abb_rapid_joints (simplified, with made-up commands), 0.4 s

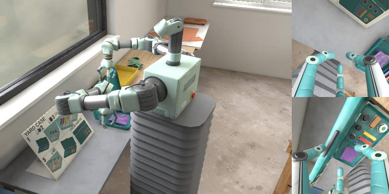R joints 88 35 -91 75 -121 100 -4, 602 -235 254, 4 6 -100, -97 -22 -5, 83, tips 0 -50 146, 43 25 147, -42 25 147. L joints 77 25 -100 119 -139 99 50, 376 70 150, 0 0 -100, 96 -28 0, 34, tips 0 25 147, 22 -13 147, -22 -13 147. Torso joints 493. Base. Camera -403 1032 1079, 41 -75 -52, -86 -50 4
T_ROB_R: MoveAbsJ [88.0,35.5,-91.1,75.4,-120.9,100.4,-4.1], v10, fine, tool0;
T_ROB_R: g_MoveTo 83.1;
T_ROB_R: Set_thumb [0.0,-50.4,146.5];
T_ROB_R: Set_index [42.7,24.5,146.7];
T_ROB_R: Set_middle [-42.4,24.6,146.7];
T_ROB_L: MoveAbsJ [76.9,25.2,-100.4,119.4,-138.7,98.7,50.3], v10, fine, tool0;
T_ROB_L: g_MoveTo 34.4;
T_ROB_L: Set_thumb [0.0,25.1,146.6];
T_ROB_L: Set_index [21.8,-12.9,146.7];
T_ROB_L: Set_middle [-21.7,-12.8,146.6];
Set_torso [493.4];
Set_base [0.0,0.0,0.0];

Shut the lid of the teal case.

T_ROB_R: MoveAbsJ [79.6,55.1,-81.8,103.2,-117.9,89.4,7.7], v300, fine, tool0;
T_ROB_R: g_MoveTo 83.3;
T_ROB_R: Set_thumb [0.0,-49.9,146.4];
T_ROB_R: Set_index [43.1,24.9,146.7];
T_ROB_R: Set_middle [-42.7,24.9,146.7];
T_ROB_L: MoveAbsJ [76.9,25.2,-100.4,119.3,-138.6,98.7,50.2], v10, fine, tool0;
T_ROB_L: Set_thumb [0.0,25.8,147.0];
T_ROB_L: Set_index [22.1,-13.1,146.8];
T_ROB_L: Set_middle [-21.4,-12.7,146.5];
